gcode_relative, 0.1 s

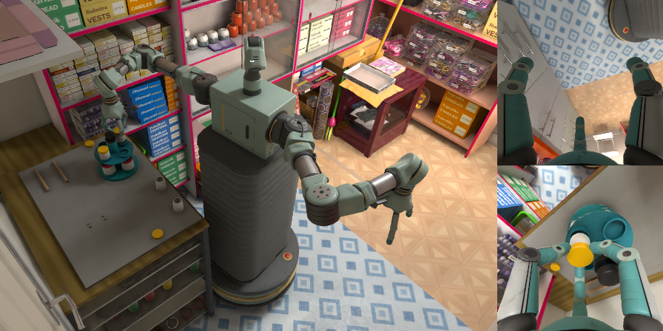R 312 -481 184, 0 0 -100, 97 25 0, 33, tips 0 -24 145, 21 12 145, -22 12 145. L 49 607 244, 0 0 -100, 0 -100 0, 142, tips 0 82 147, 71 -41 147, -71 -41 147. Base. Camera 967 752 1270, -56 -44 -70, -64 76 3

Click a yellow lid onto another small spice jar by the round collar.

T1 G91 G1 X0.2 Y0.3 Z-3.7 A0.0 B0.0 C0.0 S18.0
